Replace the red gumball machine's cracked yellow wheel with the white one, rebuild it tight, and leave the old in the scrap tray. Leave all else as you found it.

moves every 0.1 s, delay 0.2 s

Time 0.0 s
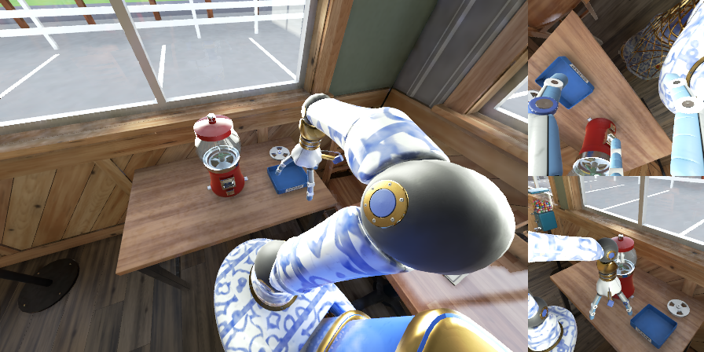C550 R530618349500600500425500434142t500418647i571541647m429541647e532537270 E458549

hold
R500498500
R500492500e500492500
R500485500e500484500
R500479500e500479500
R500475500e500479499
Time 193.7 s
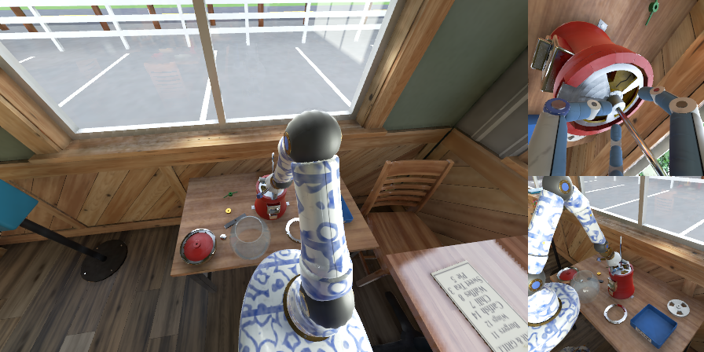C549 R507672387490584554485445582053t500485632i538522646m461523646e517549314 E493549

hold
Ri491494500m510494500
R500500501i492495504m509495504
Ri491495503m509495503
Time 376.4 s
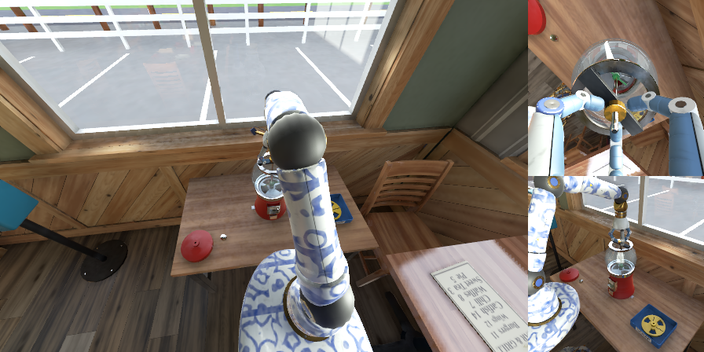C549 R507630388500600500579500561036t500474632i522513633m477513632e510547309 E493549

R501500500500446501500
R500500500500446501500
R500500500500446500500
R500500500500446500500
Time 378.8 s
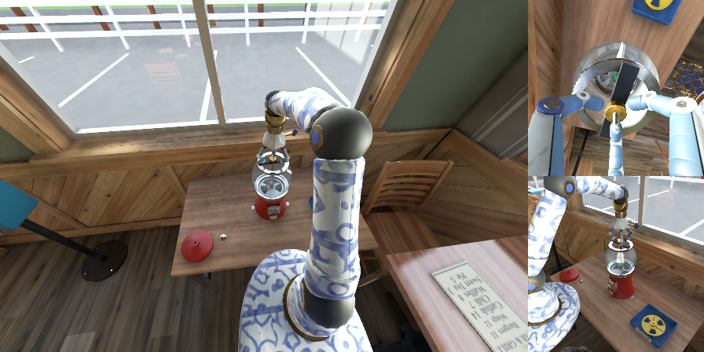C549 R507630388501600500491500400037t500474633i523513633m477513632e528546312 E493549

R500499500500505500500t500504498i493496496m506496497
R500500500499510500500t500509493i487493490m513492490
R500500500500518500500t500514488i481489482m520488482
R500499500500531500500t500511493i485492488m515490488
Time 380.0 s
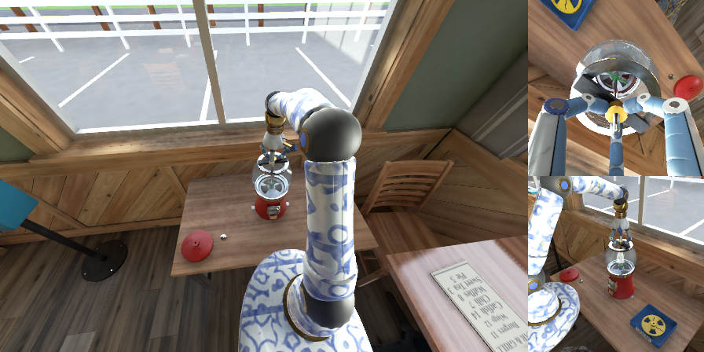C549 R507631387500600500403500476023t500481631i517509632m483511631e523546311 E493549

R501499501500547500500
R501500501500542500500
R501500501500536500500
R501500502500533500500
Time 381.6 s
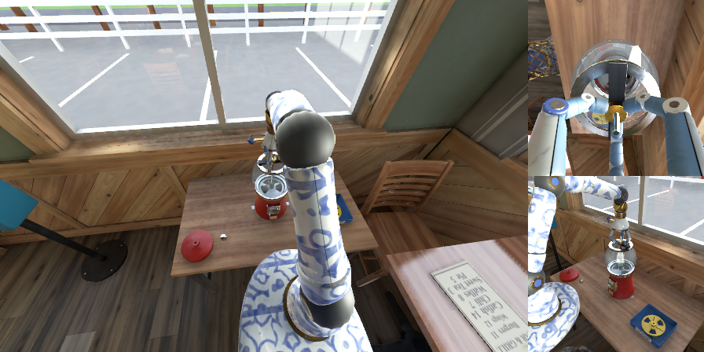C549 R507630387499600500540500592023t500480632i518509632m483511631e513546309 E493549

R502500501500532500500
R502500501500533500500
R502500501500533500500i476492481m518485482
R502500501499533500500
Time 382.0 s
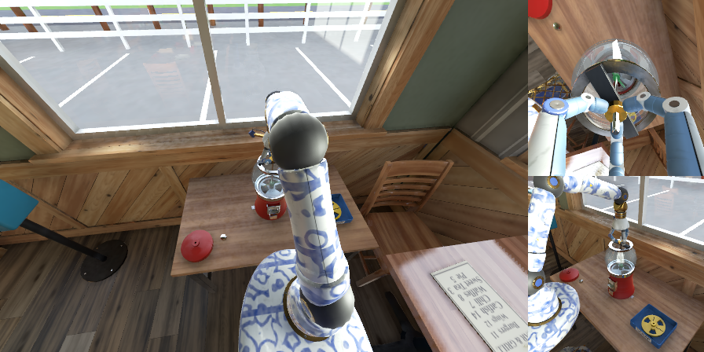C549 R507630388499600500578500562023t500480632i519508632m484511631e510547309 E493549

R502501501499532500500
R501501501500524499500i475495482m517483482
R501500501500516499500
R500500500500493501500i473498482m516480482
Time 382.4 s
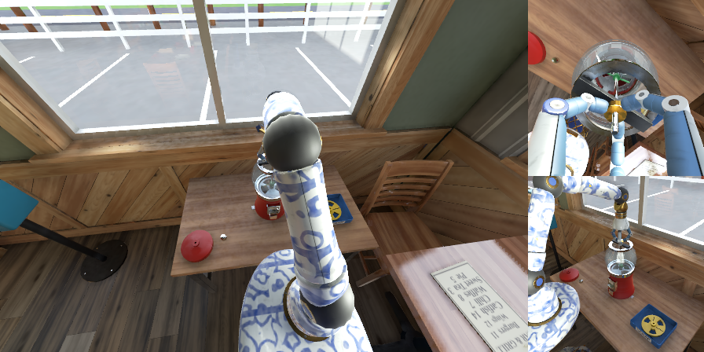C549 R507631388499600500598501519024t500480632i520504631m485513631e508548309 E493549

hold
R501500500i473498481m516479481
hold
Rt500516488i474499482
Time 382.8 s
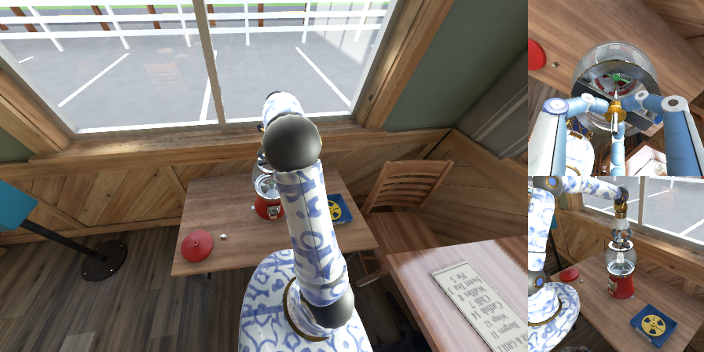C549 R507631388499600500598501518023t500480632i519505631m484513631e507547308 E493549

Rt500509495i486498492m511490492
R501499499499501500500t500501500i499500500m501500500
Rt500499500i501500500m499500500
Rt500498500i501501500m498501500
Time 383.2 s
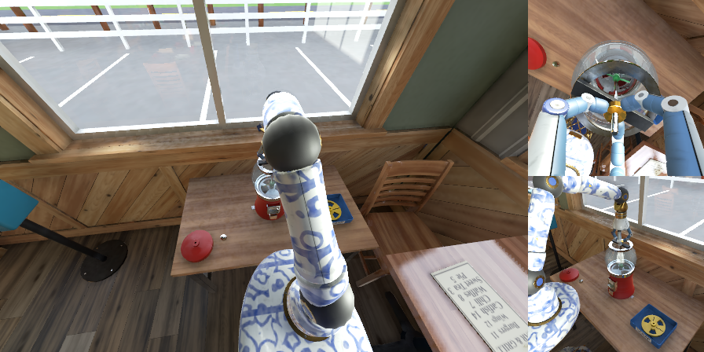C549 R507630388499600500598501518023t500480632i519505632m484513631e508548309 E493549

R501499500t500498500i502502500m498501500
Rt500497500i502502500m497501500
R500495500t500491501i507507500m492503500
R500488500t500490500i506508501m492502501
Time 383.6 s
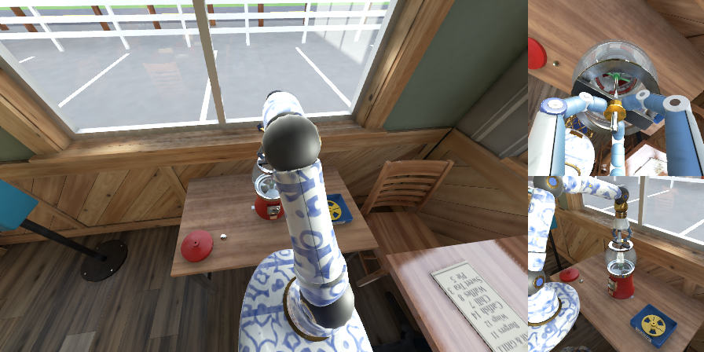C549 R507630388499600499598501518028t500477633i521506632m482514632e508548309 E493549

R498477499500499500500t500494500
R495466497500496500500i502504501m496500501
R490465493500493500500i501502500
R483475489500491500500
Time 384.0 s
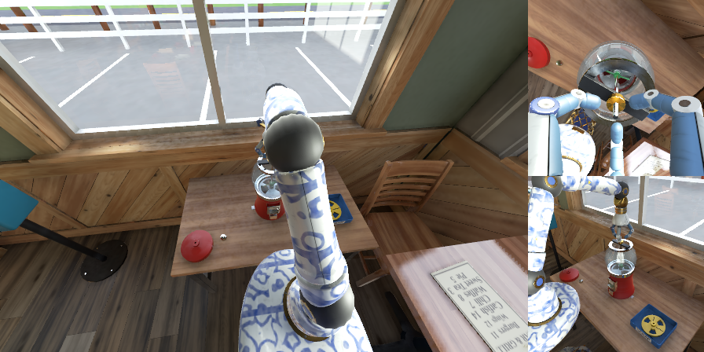C549 R507623387499600499598501519044t500468633i526513633m475516632e508547308 E493549

R475489485500489500500i500501500
R469502480500486500500
R465512477500483500500
R463520476500482500500
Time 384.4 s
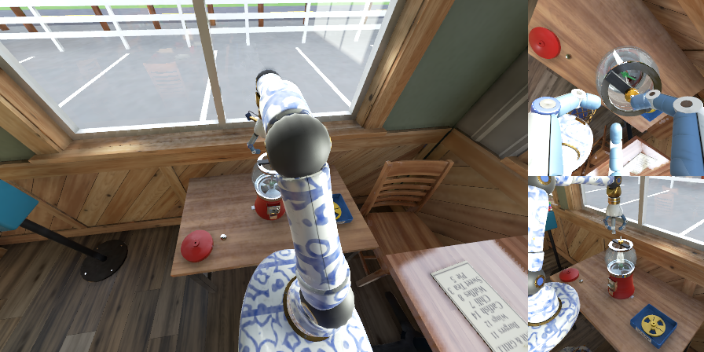C549 R498614382499600500594501533046t500469633i527515633m473515633e509544302 E493549

R464524477500481500500
R466526478499481500500
R467527479499481500500
R468527480500481500500
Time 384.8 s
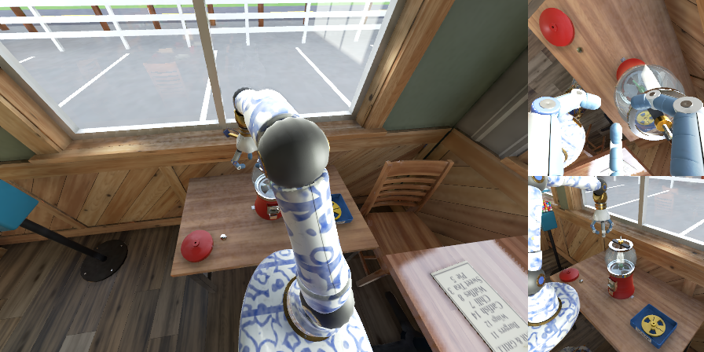C549 R482623372500600500581500558046t500469633i527515633m473515633e506542297 E493549

R469526479500481501500
R470524479500482501500
R469524480500482501500
R469525481500481500500
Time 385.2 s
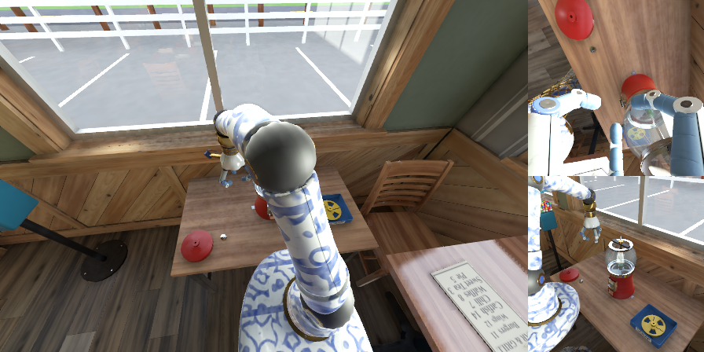C549 R468635363500600499561501579046t500469633i527515633m473515633e502543296 E493549

R470525481500481500500
R470525480500481501500
R470524480500482501500
R469525480500481501500
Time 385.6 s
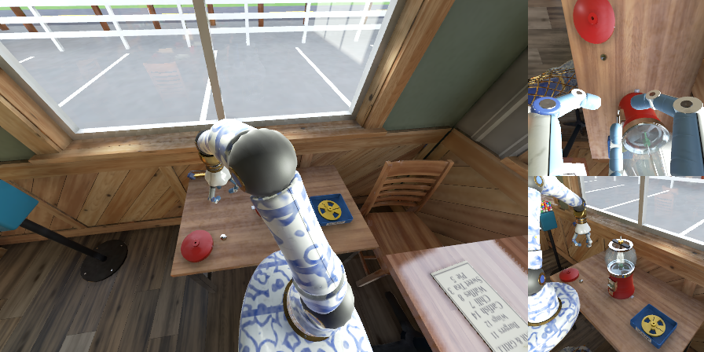C549 R455646354501600499536501593046t500469633i527515633m473515633e496545296 E493549

R468526480500481501500
R468526479500482501500
R467528478500481500500
R467531478500481500500
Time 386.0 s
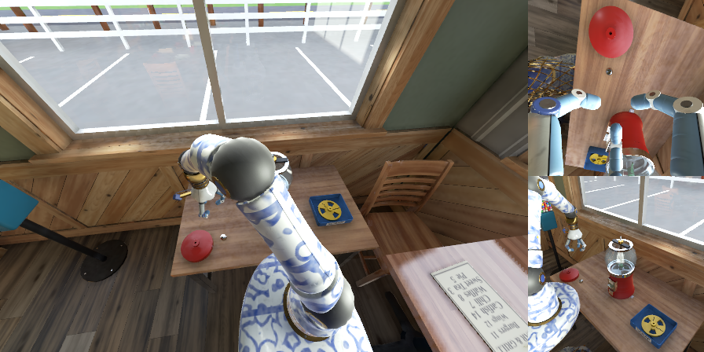C549 R440658346500600499508501600046t500469633i527515633m473515633e489550297 E493549

R468534479500482501500
R470537480500483501500e474524500
R472542482501484501500
R476545485501486501500
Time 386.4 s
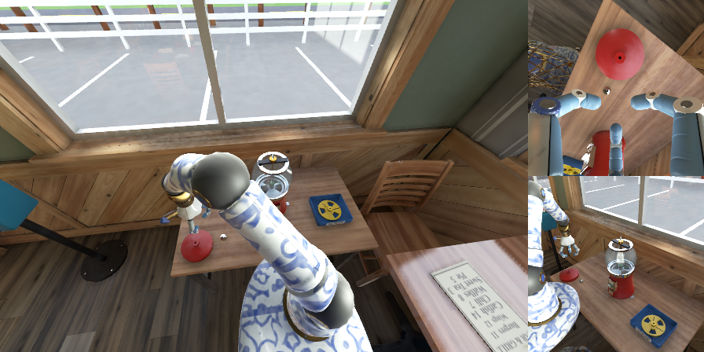C549 R426672336501600499480501598046t500469633i527515633m473515633e478558298 E493549

R482547488500488501500
R488548492500491501500
R494540496500494501500
R498529498500497501500
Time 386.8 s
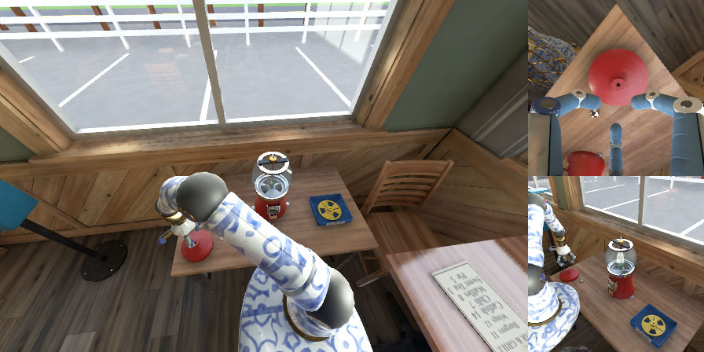C549 R416692330501600500460501592046t500469633i527515633m473515633e467572299 E493549

R500516500
hold
hold
hold
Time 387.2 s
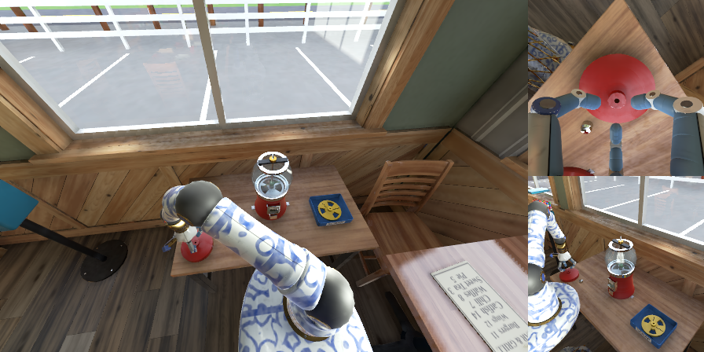C549 R415703330501600500456501590046t500469633i527515633m473515633e463581301 E493549

hold
R500506501
R501512501
R501516502500499500500
R501518502
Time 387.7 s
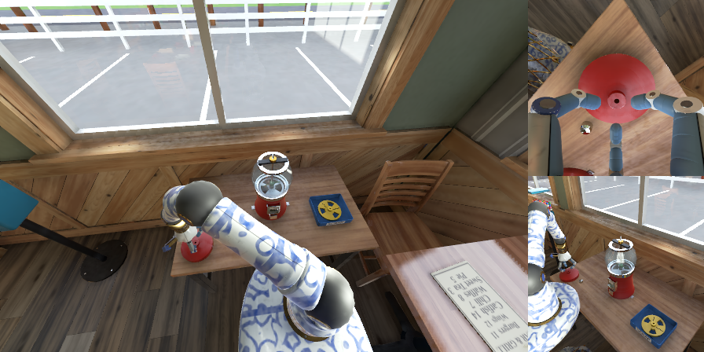C549 R415703330500600500457500590046t500469633i527515633m473515633e462582302 E493549

R500516502
R500513501
R500506500
hold
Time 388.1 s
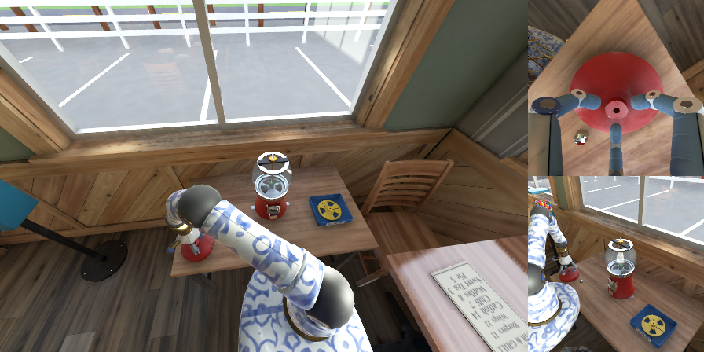C549 R415712330500600500456501590046t500469633i527515633m473515633e461587303 E493549

hold
R501501500t500504500i495498500m505498500
Rt500510500i490495500m509495500
Rt500510500i490494500m510494500
Rt500512500i490494500m510494500
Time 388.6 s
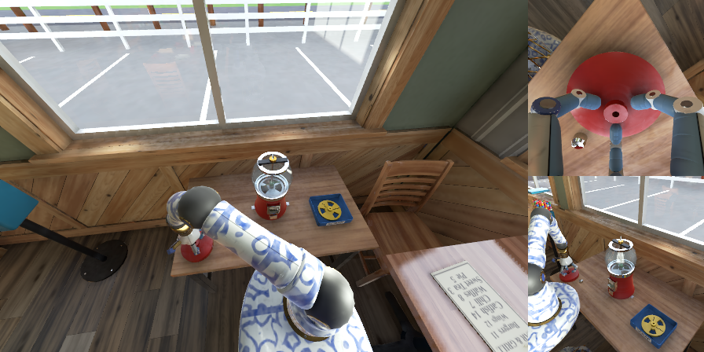C549 R415713331500600500456500590044t500469633i526515632m474515632e460588304 E493549

R500501500500500500500t500501500i501500500m501499500
Rt500500498i496497497m504498497
Rt500504495i490494492m509495492
Rt500508494i487492490m512493491
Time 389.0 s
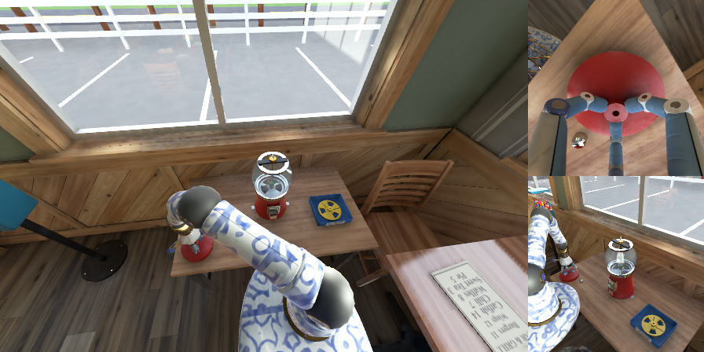C549 R415713331500600500456500590026t500479633i518511633m482511633e460588304 E493549

Ri488493493m511494493
Rt500507496
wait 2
R500493500
R500484500
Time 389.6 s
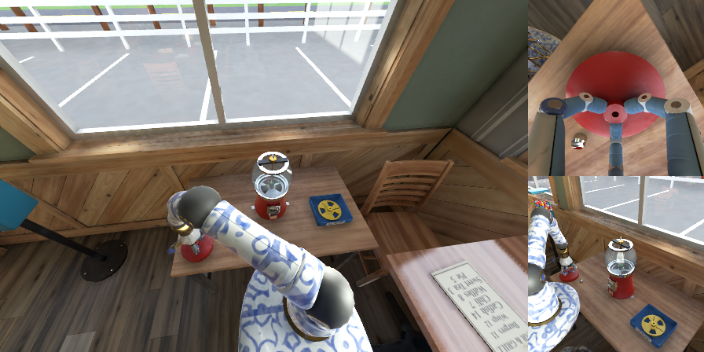C549 R415713331500600500456500590026t500478631i518510631m482510631e460588304 E493549

R501472500
R503461501
R505453503500501500500
R507449505500502500500
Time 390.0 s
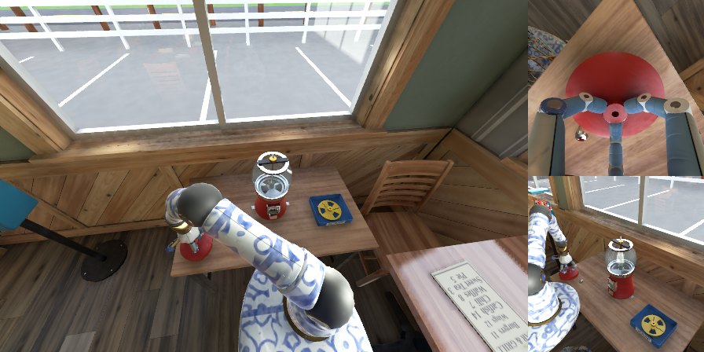C549 R416707331500600500456500590025t500478631i518510631m482510631e462583303 E493549

R511448507500503499500
R515449509500503499500
R518451512500504500500
R522453514500506500500
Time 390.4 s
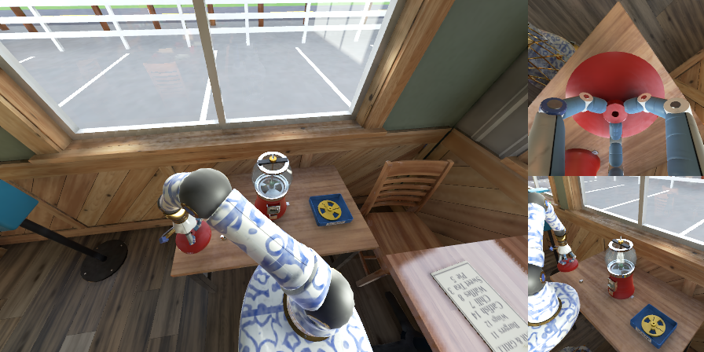C549 R419686333500600500458500591025t500478631i518510631m482510631e470568300 E493549

R526456516500507499500
R529458519500507499500
R531462520499508499500
R533463522500509500500
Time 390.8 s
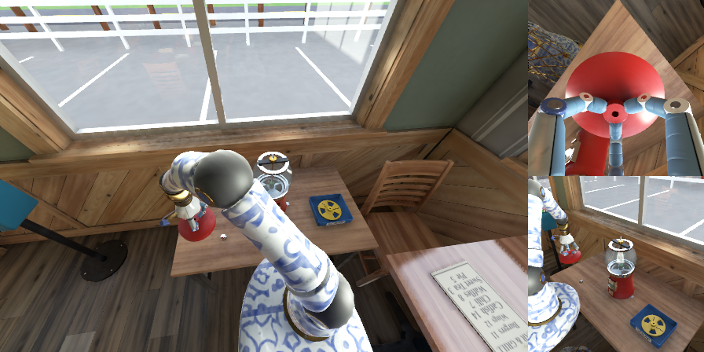C549 R428665338500600501466499594025t500478631i518510631m482510631e482555298 E493549

R535465523500509500500
R535466522500510499500i489493492
R534467522500510499500
R535467523500510499500
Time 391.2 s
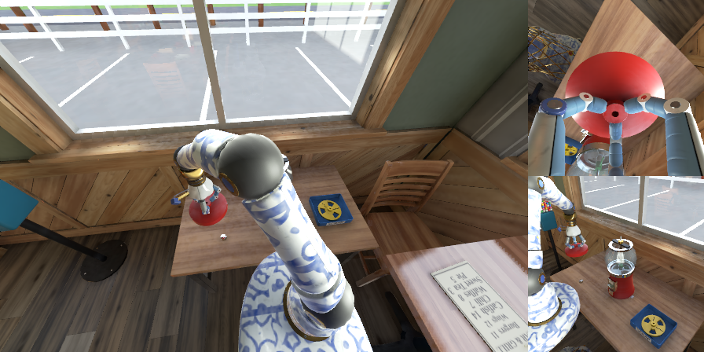C549 R443649348499600500478499598025t500478631i518510631m482510631e493547296 E493549

R536467523500510500500
R536467523500510500500
R535466522500510499500
R535466522500511499500
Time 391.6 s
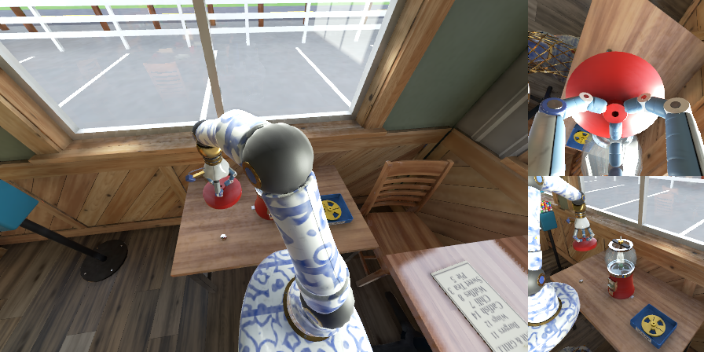C549 R458635357499600500493499600025t500478631i518510631m482510631e502542295 E493549

R535467523500511500500
R536467523500510500500
R535467523500510499500
R535467523500510499500
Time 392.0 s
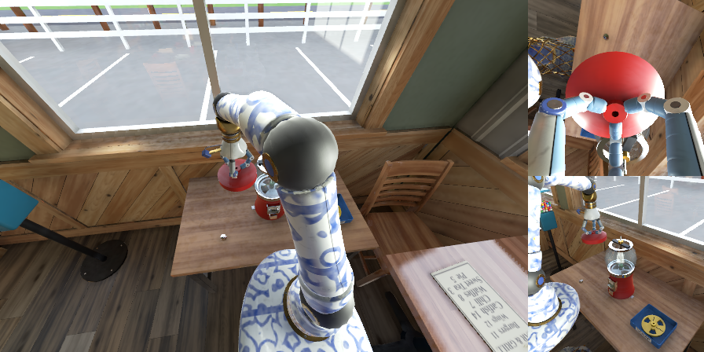C549 R474620367499600500509500600025t500478631i518510631m482510631e509540295 E493549

R537469523500511500500
R538473523500511500500i489492491m510494494
R537481523500510499500
R534491522500509499500
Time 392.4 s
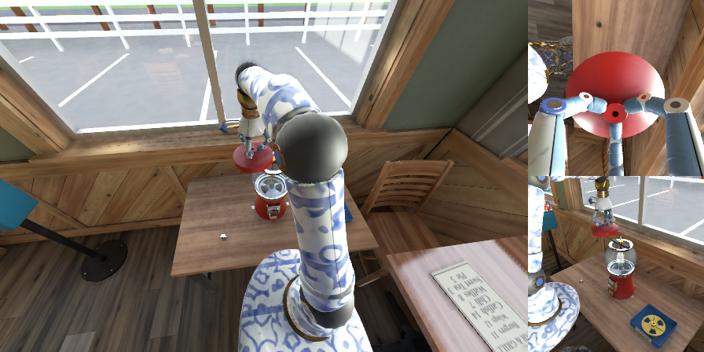C549 R490606376499600500525500597025t500478631i518510631m482510631e513541298 E493549

R527504517500507500500
R519516512500505500500
R510527507
R504532503501501500500
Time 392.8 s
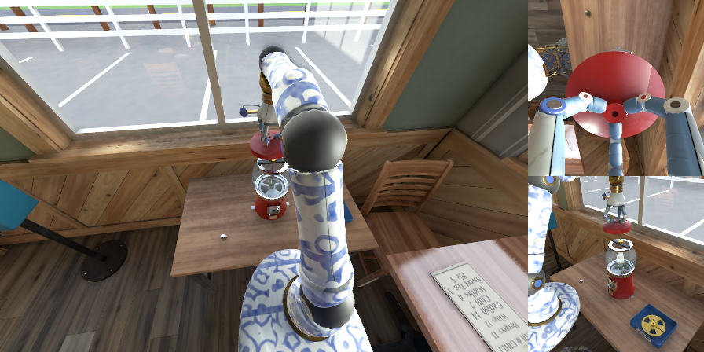C549 R503601385500600500537500593025t500478631i518510631m482509631e515543305 E493549

R502527500
R501517499
R500507500
R499501500
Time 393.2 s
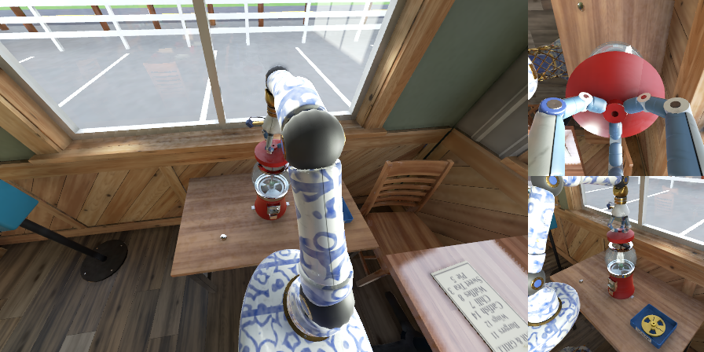C549 R507614387500600500540500592025t500478631i518509631m482509631e515544307 E493549

hold
hold
hold
R501501500
R501503501499501499500
